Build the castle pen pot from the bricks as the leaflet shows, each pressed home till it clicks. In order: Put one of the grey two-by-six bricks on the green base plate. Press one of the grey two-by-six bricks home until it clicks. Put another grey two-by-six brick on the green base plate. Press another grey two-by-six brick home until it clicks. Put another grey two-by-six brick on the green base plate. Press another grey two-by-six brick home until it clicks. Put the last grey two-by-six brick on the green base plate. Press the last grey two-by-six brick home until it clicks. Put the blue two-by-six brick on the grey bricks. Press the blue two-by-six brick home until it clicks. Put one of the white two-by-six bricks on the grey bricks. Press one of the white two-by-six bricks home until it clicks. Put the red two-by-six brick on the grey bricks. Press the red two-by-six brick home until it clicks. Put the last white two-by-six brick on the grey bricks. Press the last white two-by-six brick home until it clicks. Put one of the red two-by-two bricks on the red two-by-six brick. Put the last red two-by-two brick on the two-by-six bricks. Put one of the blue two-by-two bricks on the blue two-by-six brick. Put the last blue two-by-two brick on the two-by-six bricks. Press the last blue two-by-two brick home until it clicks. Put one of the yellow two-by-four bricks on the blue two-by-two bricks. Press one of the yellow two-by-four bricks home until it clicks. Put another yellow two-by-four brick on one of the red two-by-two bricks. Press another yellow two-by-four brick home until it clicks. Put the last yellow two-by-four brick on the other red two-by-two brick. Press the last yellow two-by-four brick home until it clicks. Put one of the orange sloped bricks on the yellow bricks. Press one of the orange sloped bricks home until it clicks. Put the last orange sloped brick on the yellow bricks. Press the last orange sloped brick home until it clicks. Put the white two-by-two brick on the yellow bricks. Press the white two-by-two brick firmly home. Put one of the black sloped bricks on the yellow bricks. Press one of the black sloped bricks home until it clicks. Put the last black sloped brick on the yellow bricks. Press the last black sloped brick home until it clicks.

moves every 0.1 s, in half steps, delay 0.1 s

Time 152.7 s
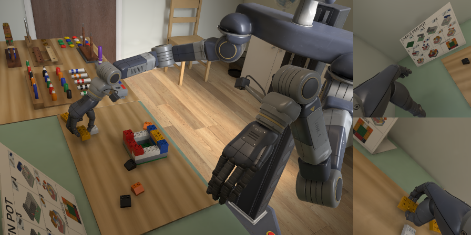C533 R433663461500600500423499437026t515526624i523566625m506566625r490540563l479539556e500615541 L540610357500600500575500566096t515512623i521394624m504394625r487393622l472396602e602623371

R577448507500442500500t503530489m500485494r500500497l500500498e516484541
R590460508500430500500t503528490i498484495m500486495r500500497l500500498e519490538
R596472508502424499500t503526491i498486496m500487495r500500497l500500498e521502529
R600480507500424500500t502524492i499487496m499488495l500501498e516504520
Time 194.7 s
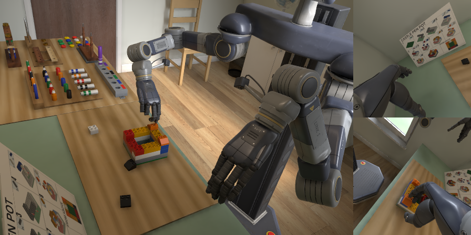C533 R492652475497600508547509412036t515521624i524576627m507568624r490540566l478539560e510603562 L540609357500600500575500566096t515512623i521394624m504394625r487393622l472396602e602623371

R502512499
R502518499
R501522502
R499528504
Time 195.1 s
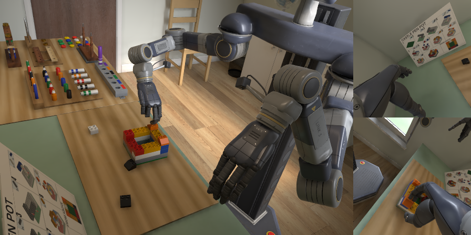C533 R492654474497600507547507412035t515521624i523570624m507571625r490540566l478539560e511605561 L541609357500600500575500566096t515512623i521394624m504394625r487393622l472396602e602623371

R497532505m500502501
R496538507i501505502m500504502
Ri501507502m500506502
Ri501509503
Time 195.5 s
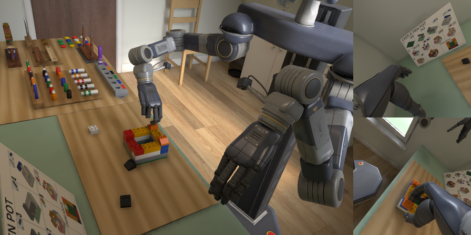C533 R493654474498600505547505412032t515521624i523568623m506568623r490540566l478539560e511606561 L541610357500600500575500566096t515512623i521394624m504394625r487393622l472396602e602623371

Ri501510503m500509503
Ri502511504m500510504
R494530510i502512504m500511504
R492508515i502513504m500511504e496486501
R492484515m500511503e495474504
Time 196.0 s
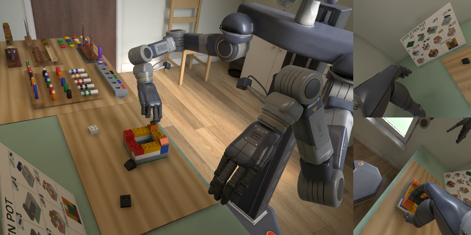C533 R492654474498600505547506412035t515521624i523570625m506571625r490540566l478539560e511605562 L541610357500600500575500566096t515512623i521394624m504394625r487393622l472396602e602623371

R499486504i501510502m500508502
R507494496i500499500m500500499
R508502498i499493498m500494498
R504506499i499492498m500493498
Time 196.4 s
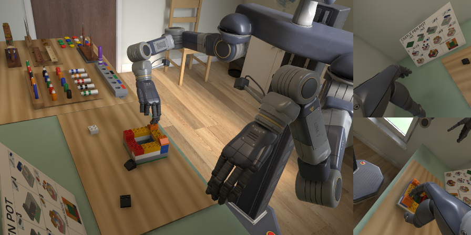C533 R492652475497600508547508412044t515520624i525580627m506579627r490540566l478539560e510603562 L540610357500600500575500566096t515512623i521394624m504394625r487393622l472396602e602623371

R502514499
R502520499
R501522502
R499530504
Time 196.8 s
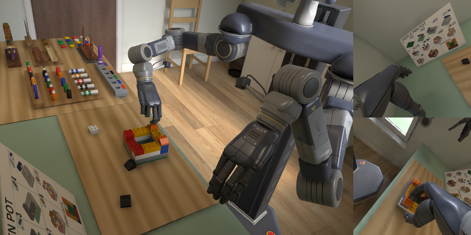C533 R492654474497600507547507412036t515520624i524571624m506572625r490540566l478539560e511605561 L541609357500600500575500566096t515512623i521394624m504394625r487393622l472396602e602623371

R497536505
R496540507i500505502m500504502
R494540510i500507503m500506502
Ri501509504m500508503
